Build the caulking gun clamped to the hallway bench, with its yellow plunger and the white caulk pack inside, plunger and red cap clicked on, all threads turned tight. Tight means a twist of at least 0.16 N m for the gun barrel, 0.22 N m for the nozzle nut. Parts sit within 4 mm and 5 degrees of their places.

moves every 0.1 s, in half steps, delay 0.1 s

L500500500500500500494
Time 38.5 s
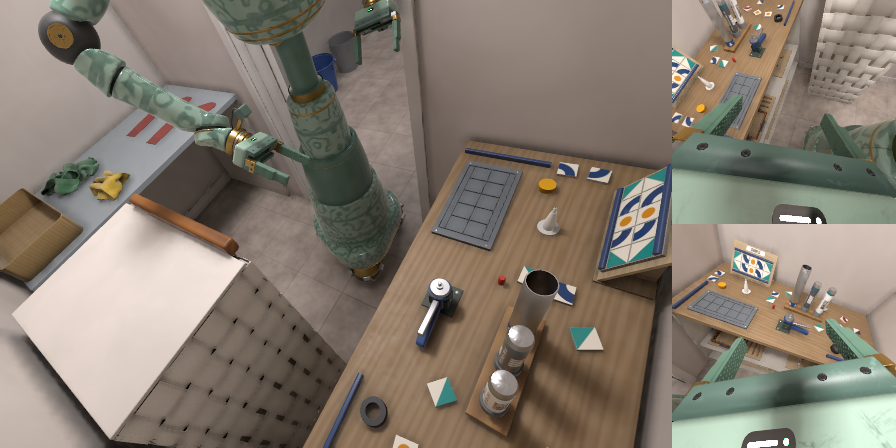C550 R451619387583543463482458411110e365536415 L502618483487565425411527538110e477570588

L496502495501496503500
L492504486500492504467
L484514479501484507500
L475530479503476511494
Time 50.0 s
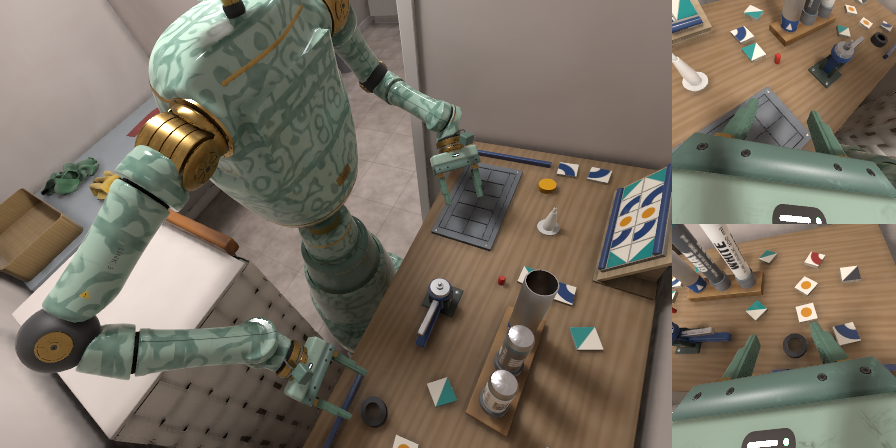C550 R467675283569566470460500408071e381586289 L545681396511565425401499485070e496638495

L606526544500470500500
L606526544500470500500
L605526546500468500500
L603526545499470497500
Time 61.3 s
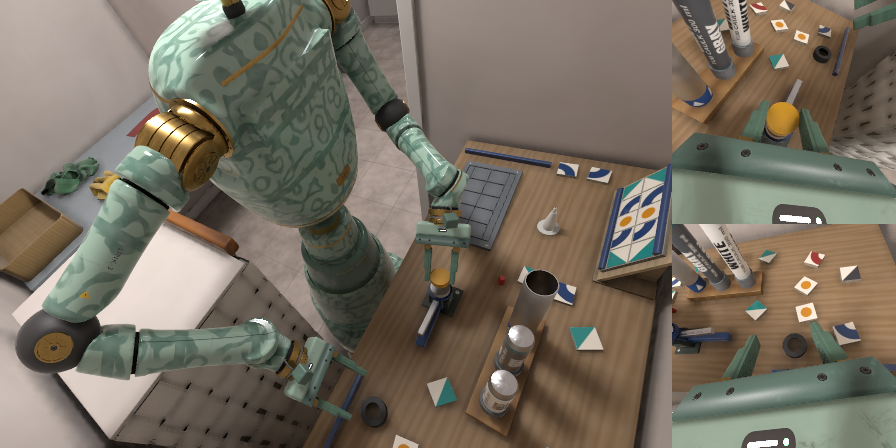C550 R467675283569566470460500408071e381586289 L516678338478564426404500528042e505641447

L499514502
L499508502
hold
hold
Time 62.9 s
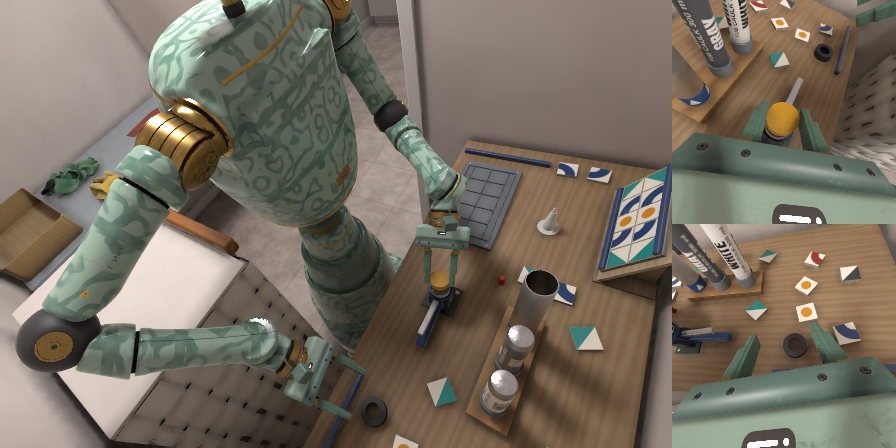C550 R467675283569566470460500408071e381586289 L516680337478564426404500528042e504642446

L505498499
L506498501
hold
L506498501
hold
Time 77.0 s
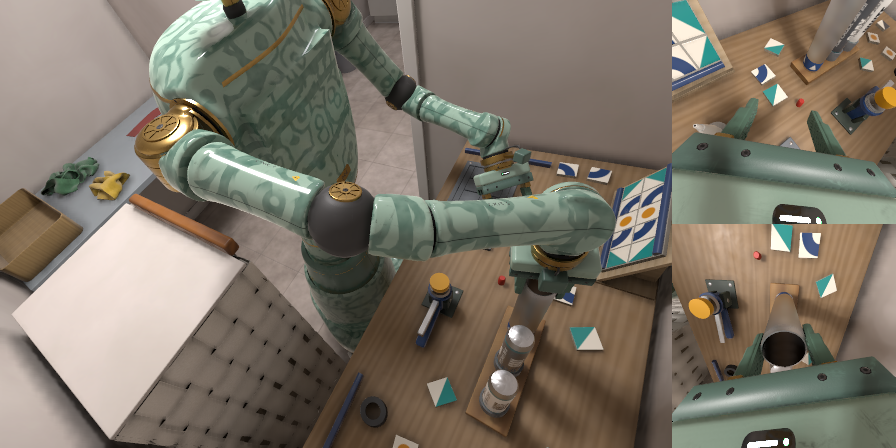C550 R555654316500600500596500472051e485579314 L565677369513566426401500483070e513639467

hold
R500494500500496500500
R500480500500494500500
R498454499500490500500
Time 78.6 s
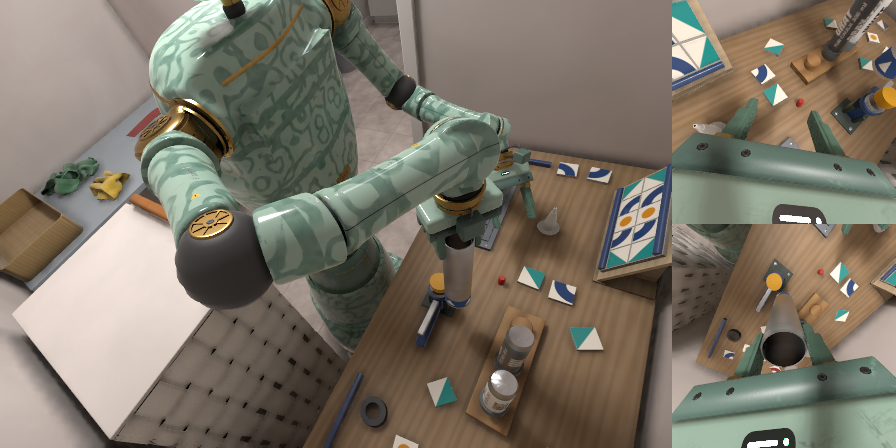C550 R521628328501600500595499530052e462558291 L565677369513566426401500483070e513639467

R493496501
R497498501
hold
hold
hold
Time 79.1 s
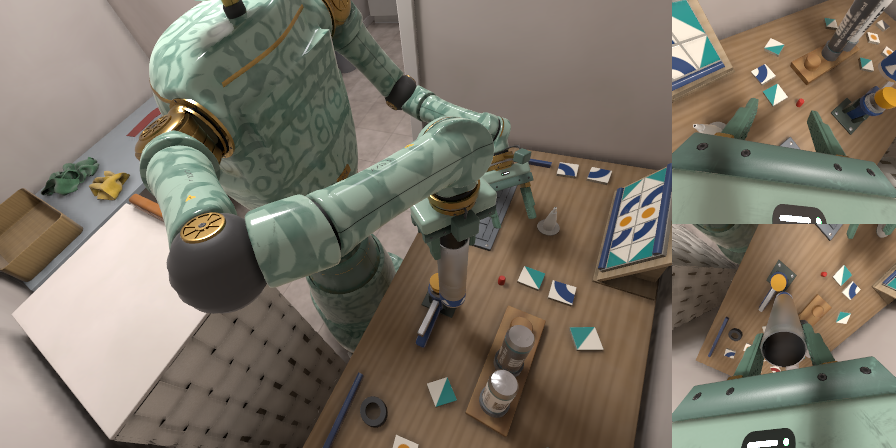C550 R520628328500600500595500531052e461557290 L565677369513566426401500483070e513639467

hold
R495498513
R489498528
R481496545
R478498554
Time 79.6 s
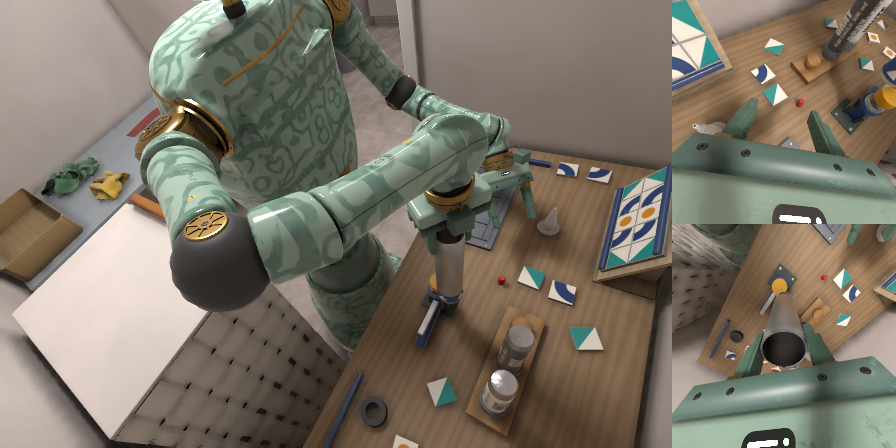C550 R519628332500600500595500531052e462557290 L565677369513566426401500483070e513639467

R482506543
R489516524
R495520509
R498516503
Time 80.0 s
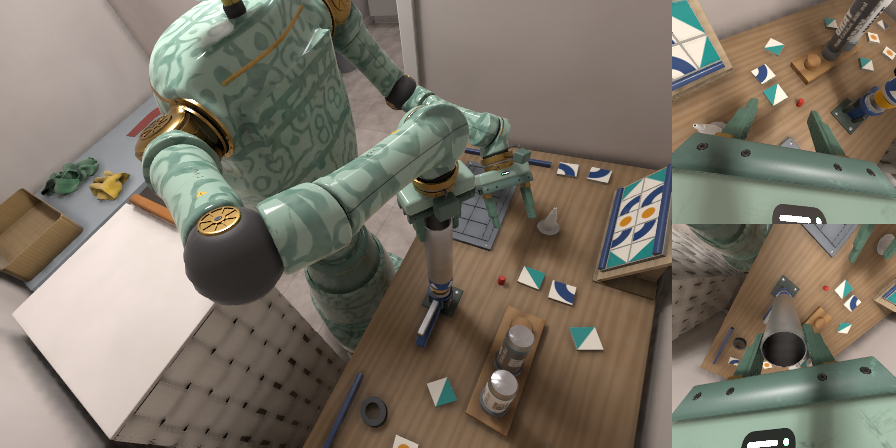C550 R516630339500600500595500531052e464558292 L565677369513566426401500483070e513639467

R499508502
hold
hold
R500506500
R500514500
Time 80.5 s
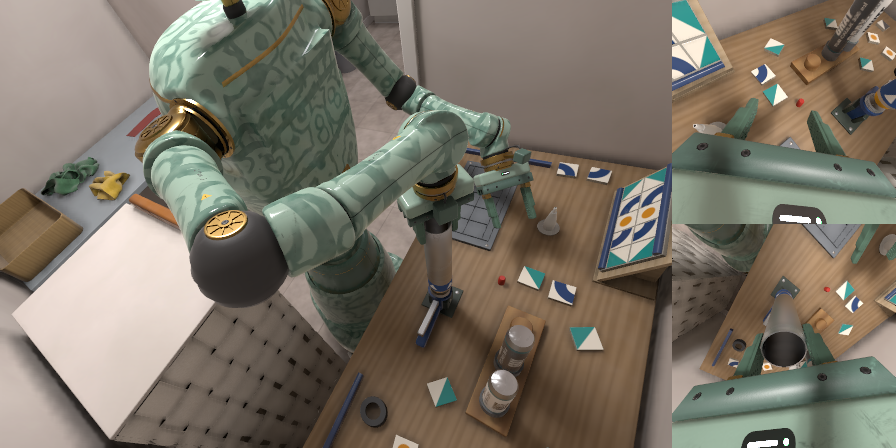C550 R516632340500600500595500531052e464559292 L565677369513566426401500483070e513639467

R497520501
R496522502
R496522502
R499518502500502500500
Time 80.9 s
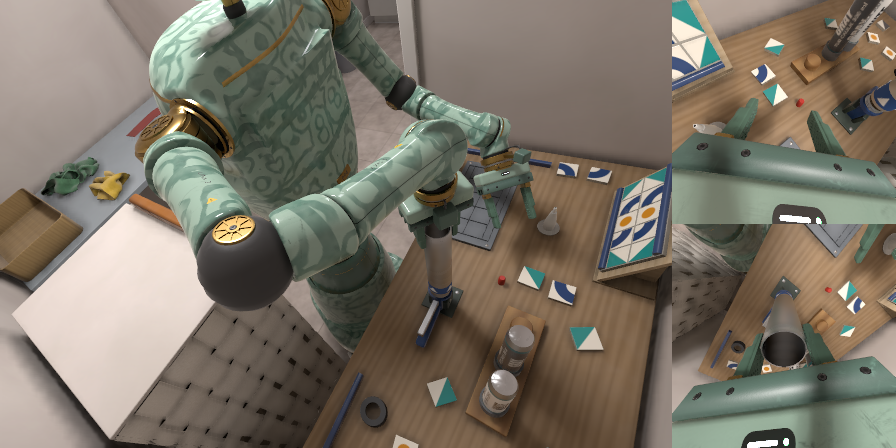C550 R515636340500600500595500531052e465562292 L565677369513566426401500483070e513639467

R500508500500516500500
R499502502500538500500
R499504502500568500500
R499504502500594500500
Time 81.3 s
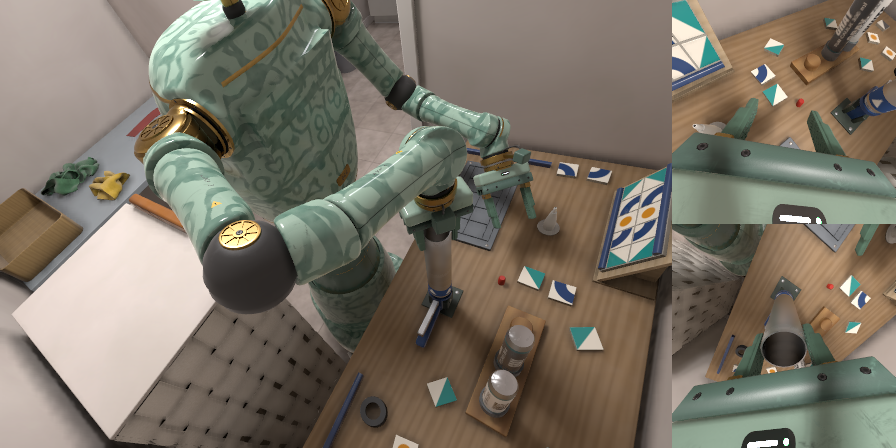C550 R515638340500600500598500519052e465564292 L565677369513566426401500483070e513639467

R499504502500606500500
R499504502500610500500
R499504502500610500500
R499504502500612500500
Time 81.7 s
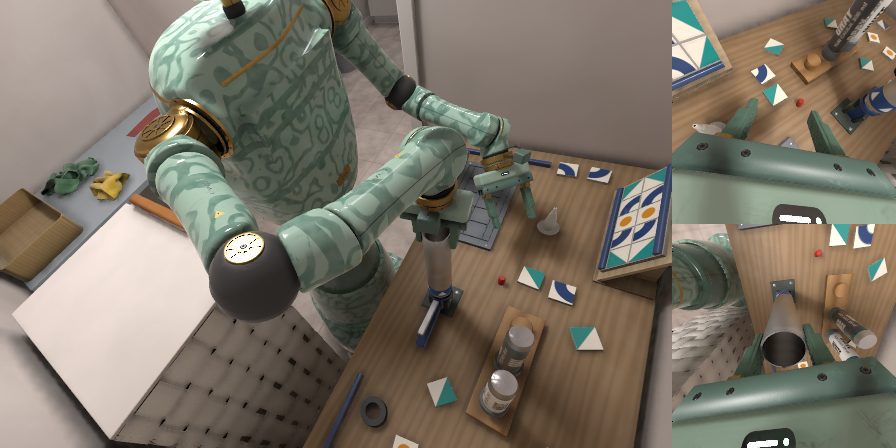C550 R515638340500600500586500449052e465568291 L565677369513566426401500483070e513639467

R499504502498612499500
R499504502498612499500
R499504502498612499500
R499504502498612499500e494538499
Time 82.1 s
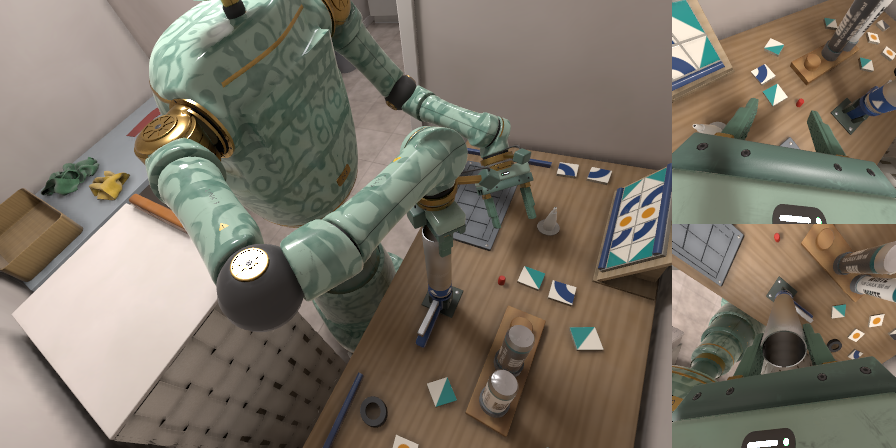C550 R515638340499600500523500403052e464573291 L565677369513566426401500483070e513639467

R499504502498612499500
R499504502498612499500
R499504502498610499500
R499504502498612499500
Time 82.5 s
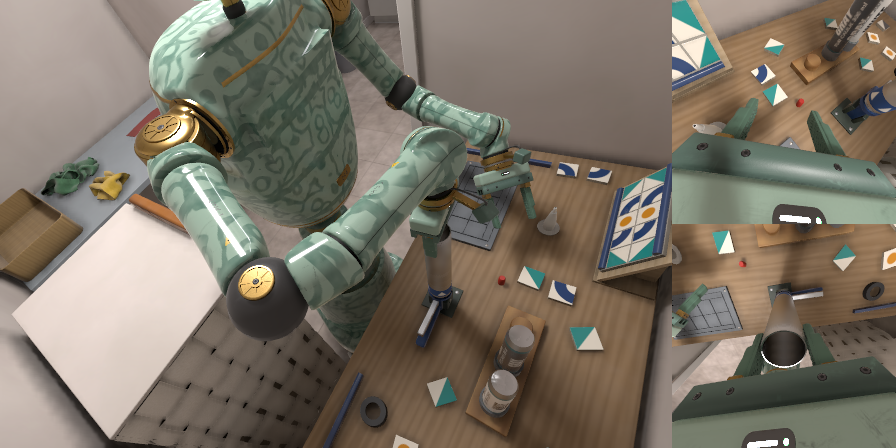C550 R515638340500600500446500416052e463580291 L565677369513566426401500483070e513639467

R498504503498614499500
R498504503500614500500
R498504503500610500500
R498504503500610500500
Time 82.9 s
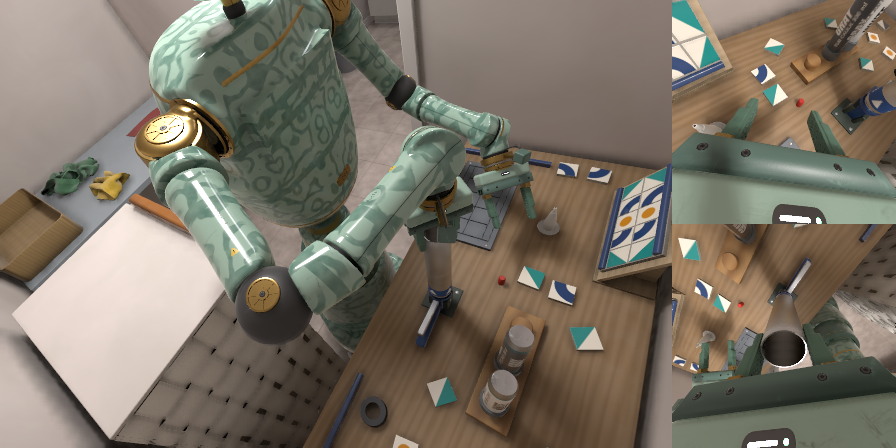C550 R515639340500600500402500482052e462586291 L565677369513566426401500483070e513639467

R498504503500612500500
R498504503500612500500e497522505
R498504503500610500500
R498504503500604500500
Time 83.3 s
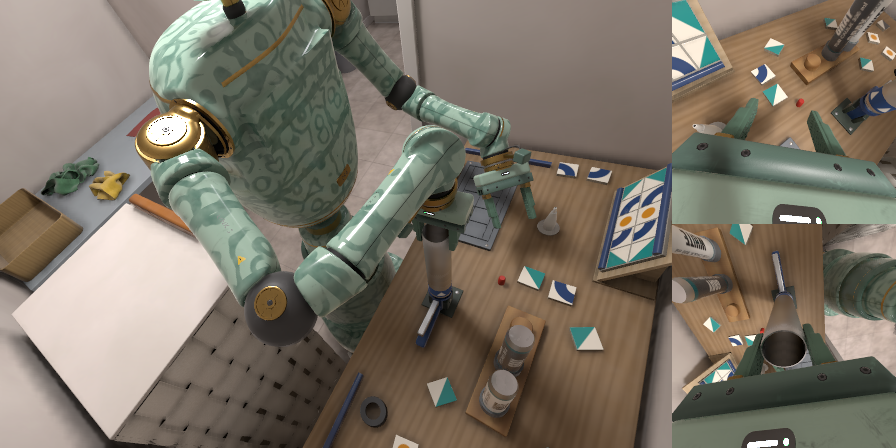C550 R516639340500600499419500558052e461591293 L565677369513566426401500483070e513639467

R498504503500582500500
R498504503500556500500
R498504503501528498500
hold
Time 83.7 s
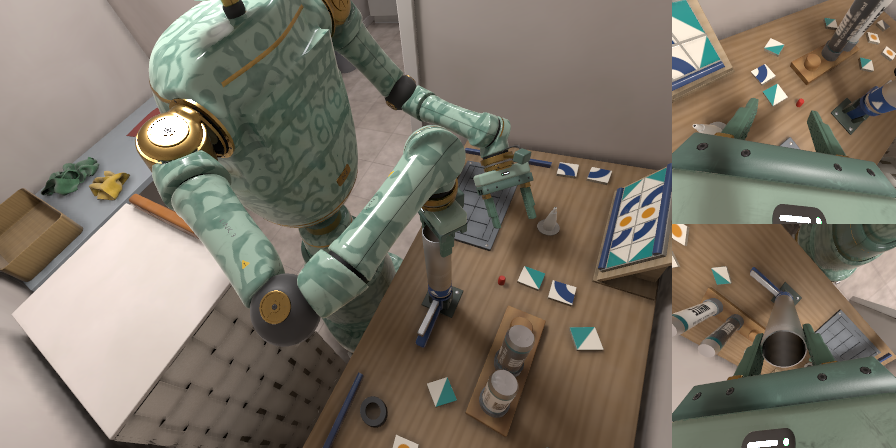C550 R516639340500600500466500594052e461595294 L565677369513566426401500483070e513639467

R498504503500502500500
hold
hold
R498506503500504500514
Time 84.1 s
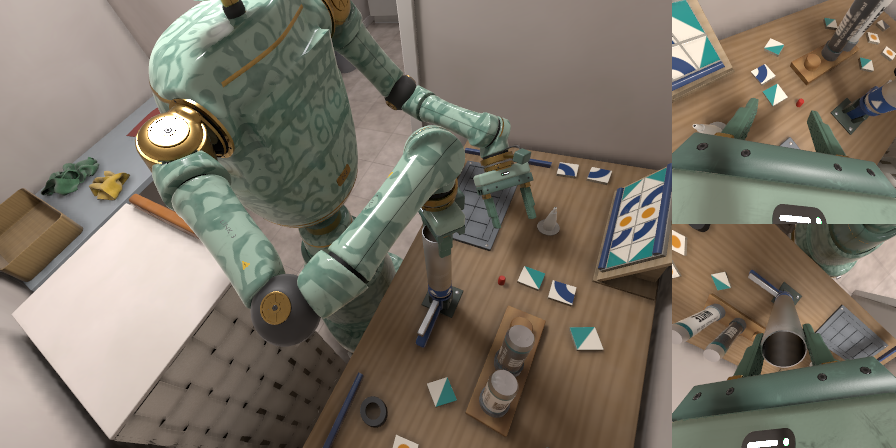C550 R516639340500600500470500595052e461596294 L565677369513566426401500483070e513639467

hold
R499502502500488500500
R500498500501466498500
R498498499501434498500
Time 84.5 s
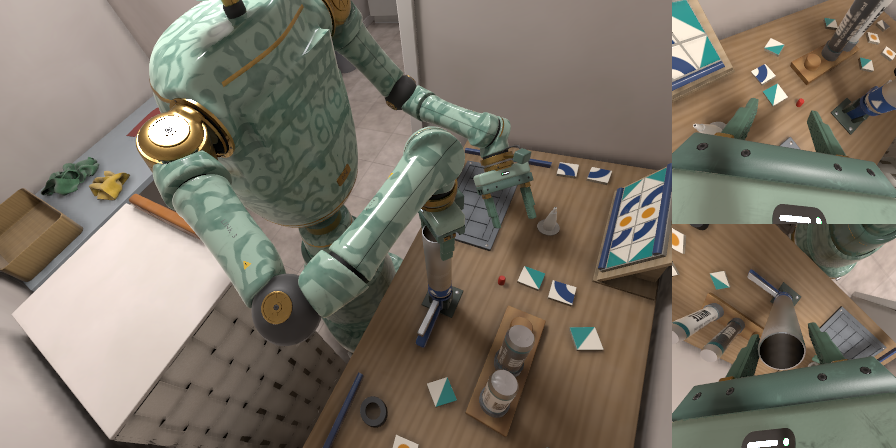C550 R515639340500600500465500594066e461596294 L565677369513566426401500483070e513639467

R498500499500410500500
R500498500500398500500
R500498500500394500500
R500500500500392500500
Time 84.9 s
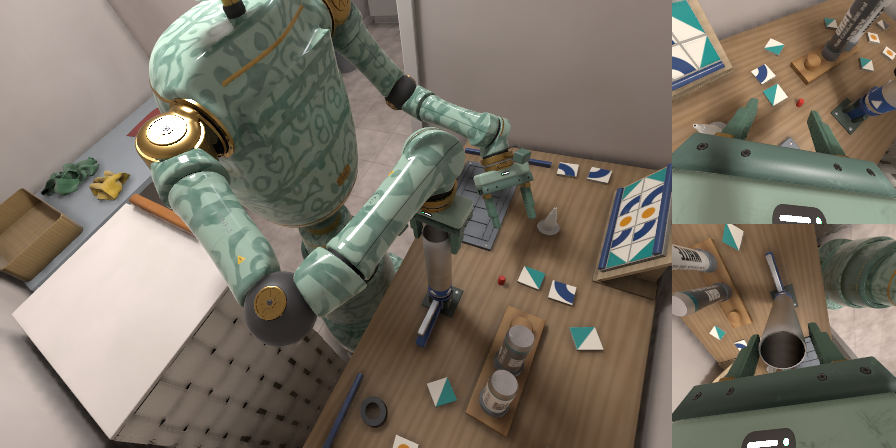C550 R515639340500600500415500553066e461591293 L565677369513566426401500483070e513639467

R500500500500392500500
R500498500500392500500
R500498500500390500500
R500498500500390500500
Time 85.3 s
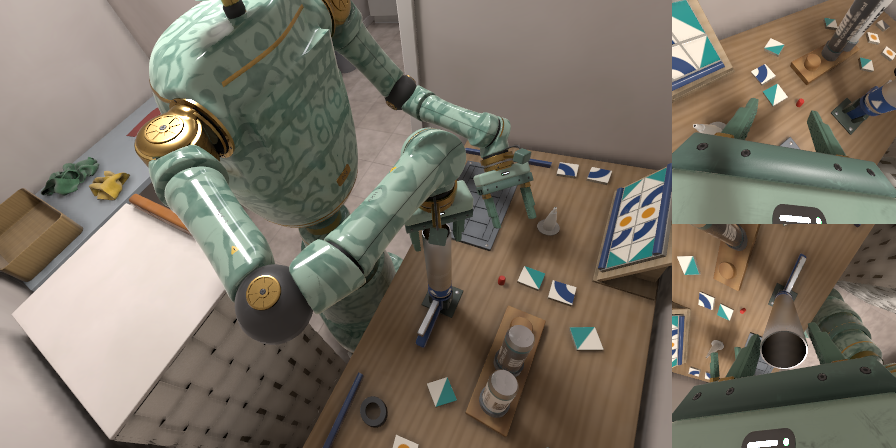C550 R516639340500600500403500476066e462584291 L565677369513566426401500483070e513639467

R500498500500392500500
R500498500500394500500
R498500499500392500500
R498500499500392500500
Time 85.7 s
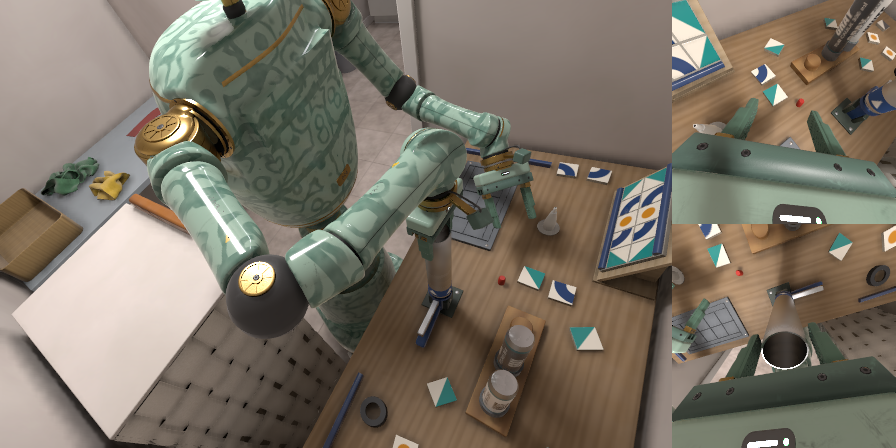C550 R516639340500600500449500414066e463578291 L565677369513566426401500483070e513639467

R500498500500392500500
R500498500500392500500
R500500500499392502500
R499500502499392502500
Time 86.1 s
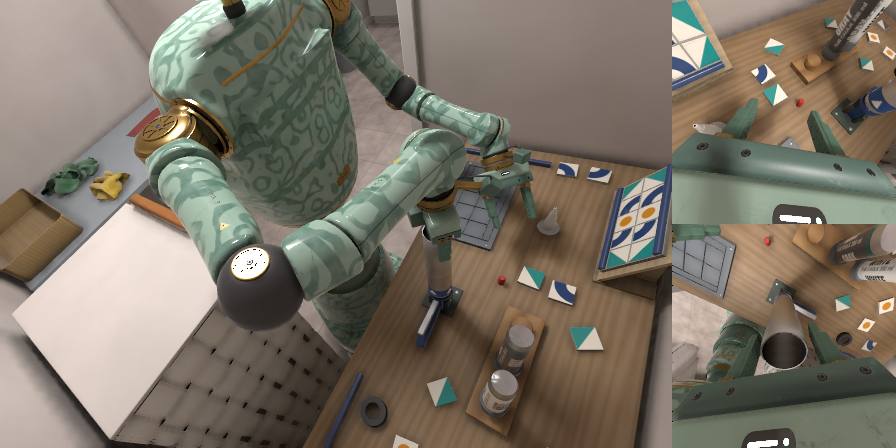C550 R515640340500600500525500403066e464572291 L565677369513566426401500483070e513639467

R500498500500392500500
R500498500502392501500
R500498500502392501500
R500498500500392500500
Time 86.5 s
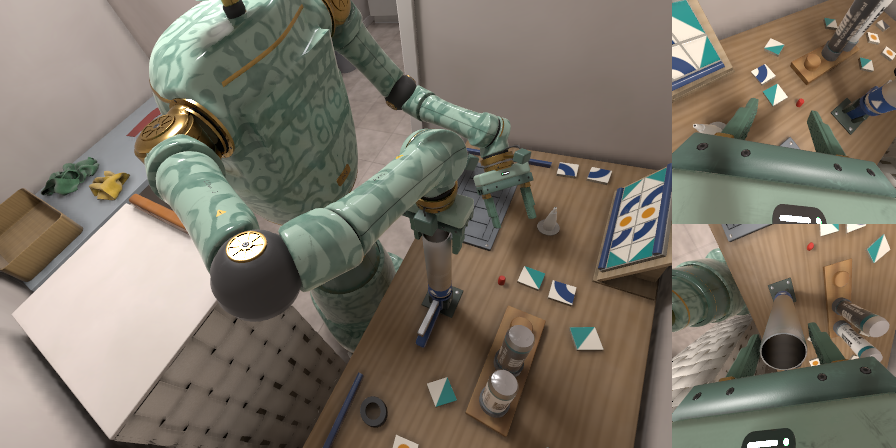C550 R516640340500600500587500450066e465567291 L565677369513566426401500483070e513639467

R499500502500392500500
R499500502500390500500
R500498500500392500500
R498498499499392502500
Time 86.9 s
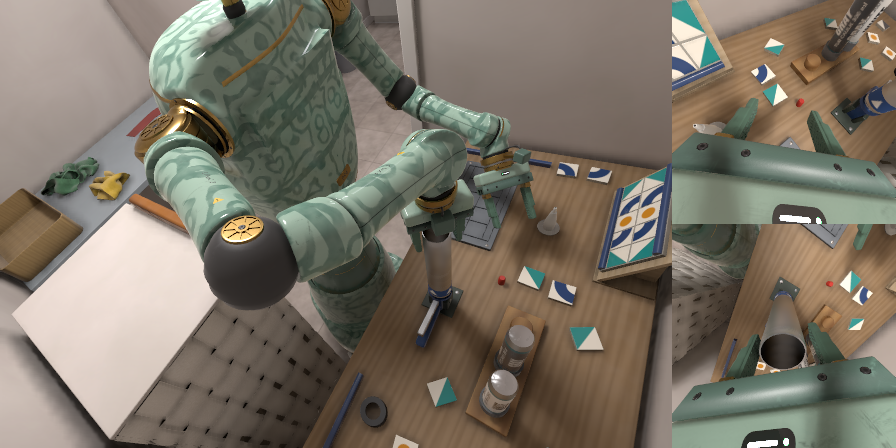C550 R516640340500600500596500528066e466563292 L565677369513566426401500483070e513639467

R500498500499394502500
R500500500500390500500
R500500500500392500500
R500498500500394500500
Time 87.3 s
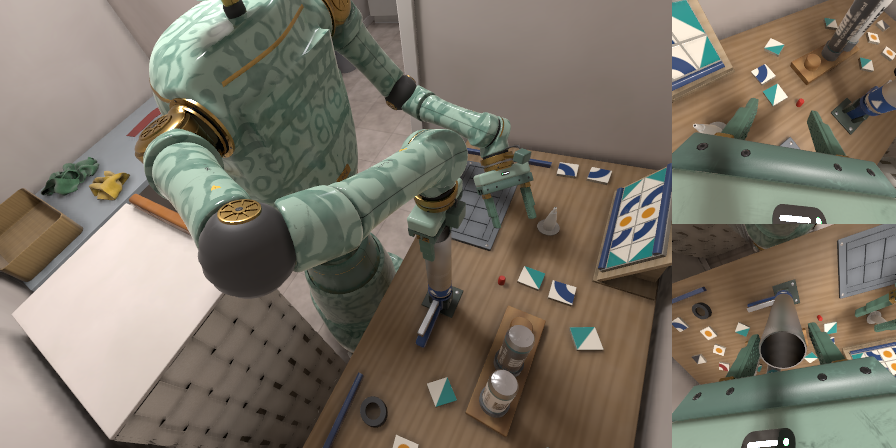C550 R516640340500600500548500588066e467559294 L565677369513566426401500483070e513639467

R500498500499398502500
R497500501499420502500
R497500501500448500475
R500498500
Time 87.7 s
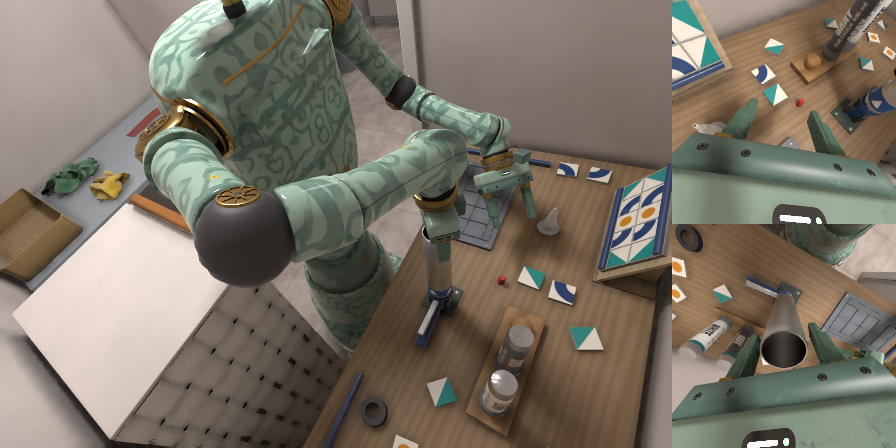C550 R515640340500600500486500599066e467556295 L565677369513566426401500483070e513639467

R500498500500498500500
hold
hold
hold
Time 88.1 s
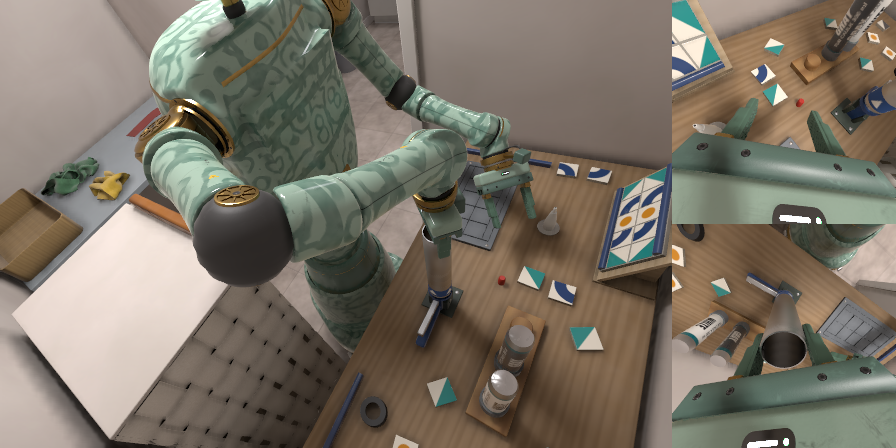C550 R516640340500600500481500598051e467555295 L565677369513566426401500483070e513639467

hold
R500500500500518500500
R500500500500538500500
R500500500500566500500
R500500500500590500500
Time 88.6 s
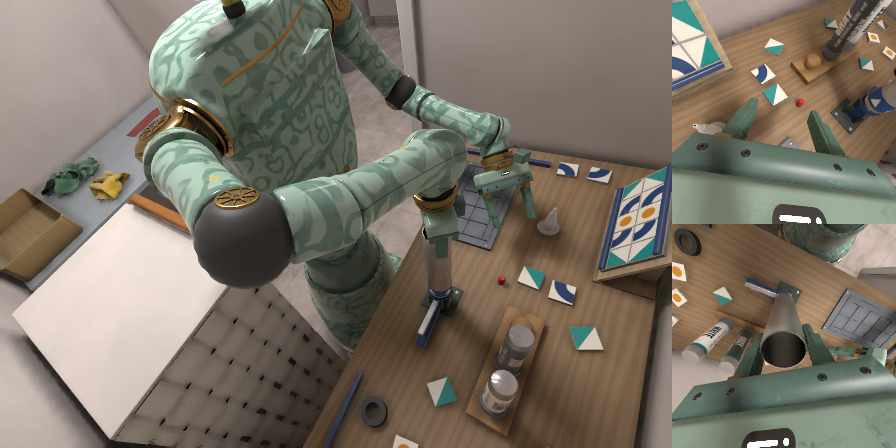C550 R516640340500600500500500600051e467556295 L565677369513566426401500483070e513639467

R500500500500602500500
R500500500500604500500
R499500502500608500500
R499500502500608500500
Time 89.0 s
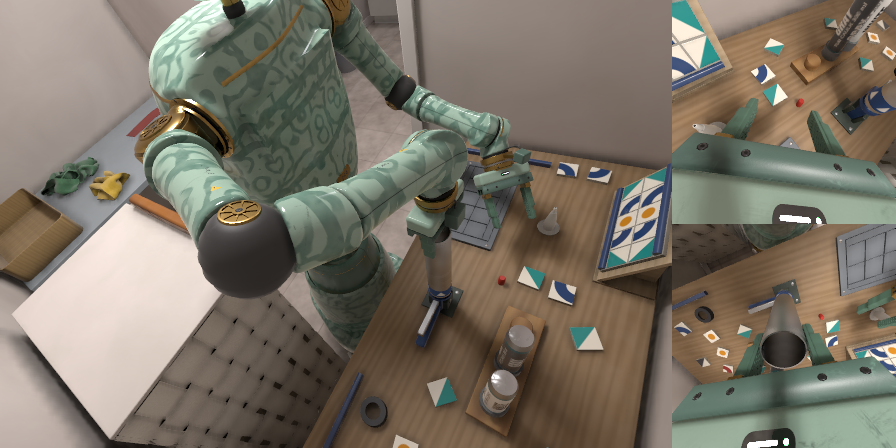C550 R515640339500600500568500574051e467559294 L565677369513566426401500483070e513639467

R499500502501608498500
R501500503499608497500
R501500503498608499500e495530493
R501500503501608498500
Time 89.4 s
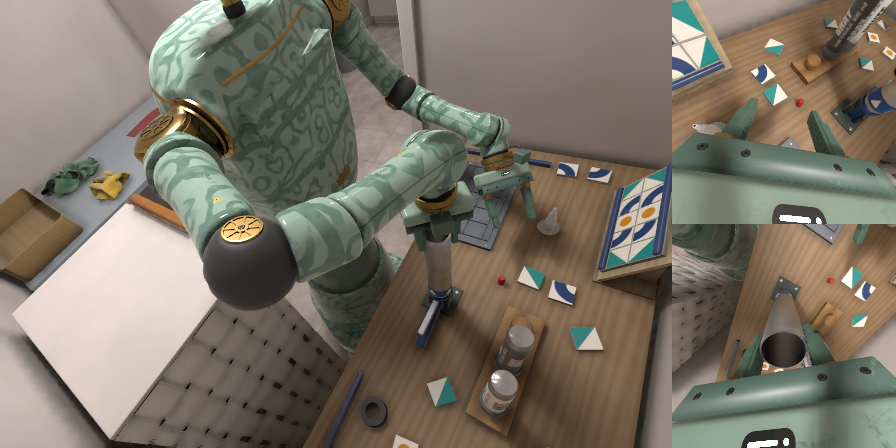C550 R515640339500600500600500504051e466562292 L565677369513566426401500483070e513639467

R501500503501608498500
R501500503501608498500
R502500501501608498500
R503500502499608497500
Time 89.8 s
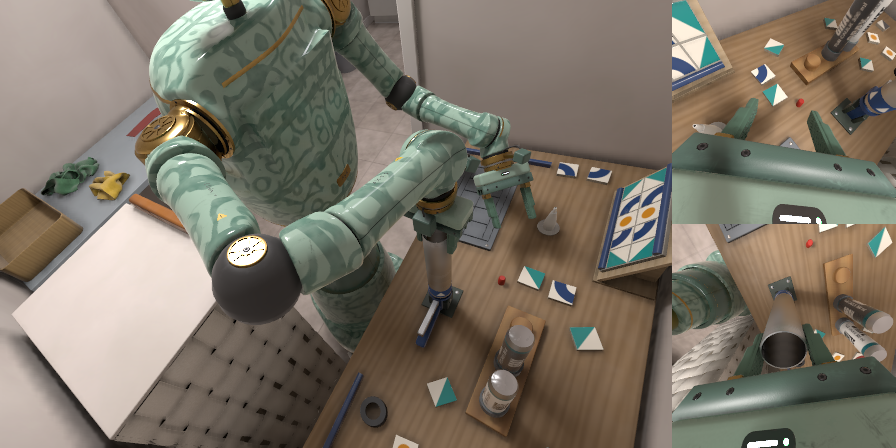C550 R515640339499600500573500432051e465568291 L565677369513566426401500483070e513639467

R503500502499608497500
R503500502499608497500
R503500502499608497500
R503500499499610497500
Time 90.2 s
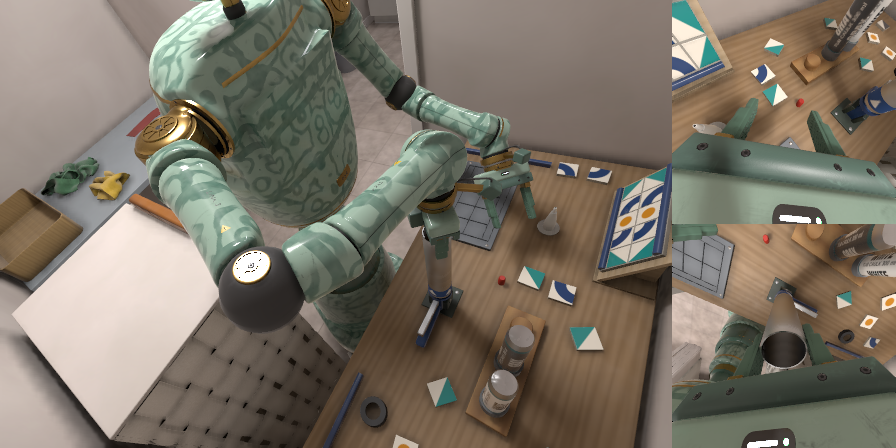C550 R515640340499600500503500400051e464573291 L564677369513566426401500483070e513639467

R503500499498608499500
R503500499498608499500
R503500499498606499500
R503500499498606499500
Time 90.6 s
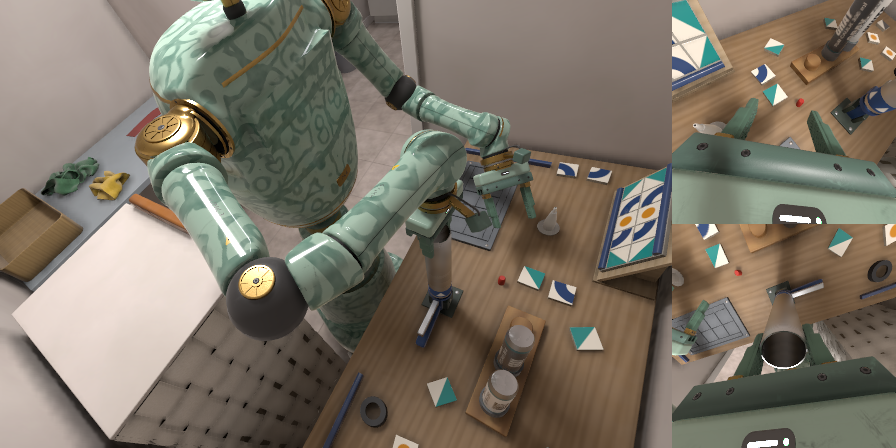C550 R515640340500600501431500427051e463579290 L565677369513566426401500483070e513639467

R501500498498608499500
R501502498497608501500
R501502498497608501500
R501502498497608501500
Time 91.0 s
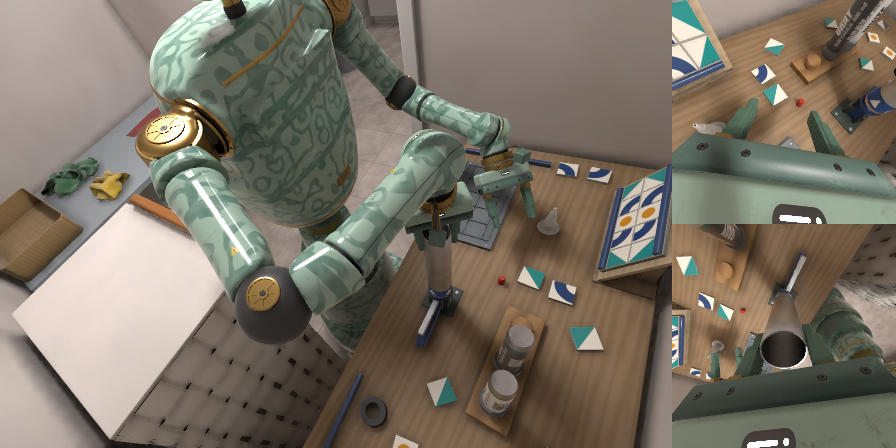C550 R515640340500600501400500497051e462585291 L565677369513566426401500483070e513639467

R499502497497608501500
R498502499499608502500
R498502499500606500500
R498502499500600500500
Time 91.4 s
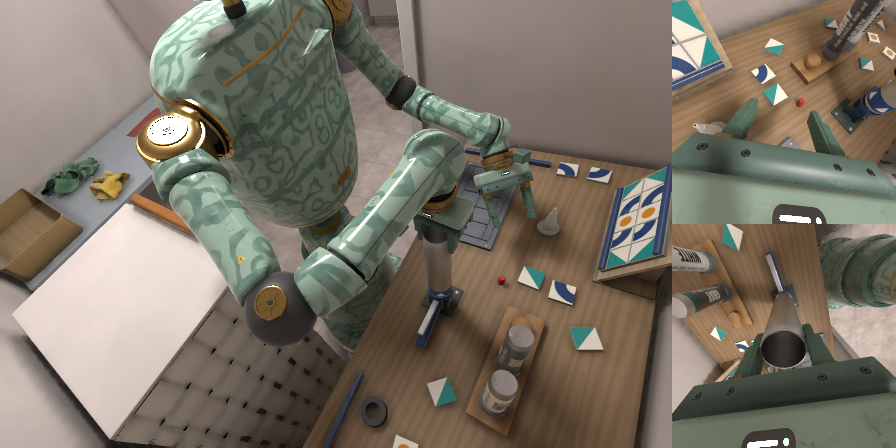C550 R516640340500600500428500569051e461591292 L565677369513566426401500483070e513639467

R498502499500578500500
R498502499500554500500
R497502501500526500500
hold
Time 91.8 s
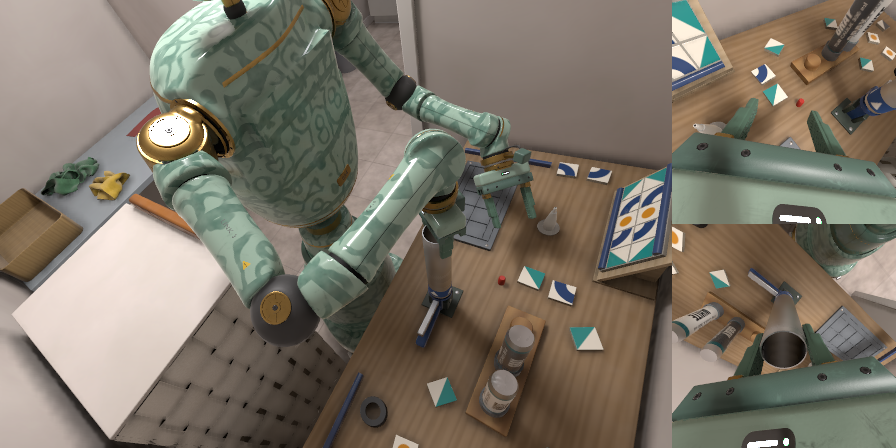C550 R516640340500600500471500596051e461596294 L565677369513566426401500483070e513639467

hold
R497502501500502500514
hold
R498500499500486500500
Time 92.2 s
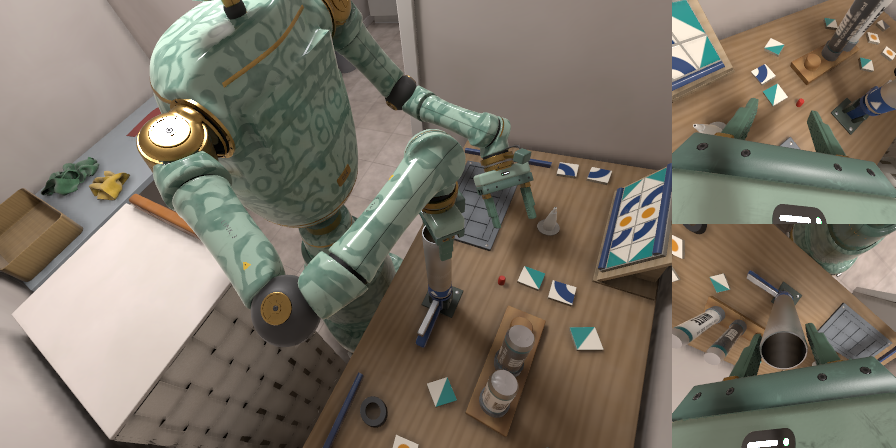C550 R516640340500600500474500596065e461596294 L565677369513566426401500483070e513639467

R500498500500464500500
R500498500500434500500
R499500502500408500500
R499498502500396500500
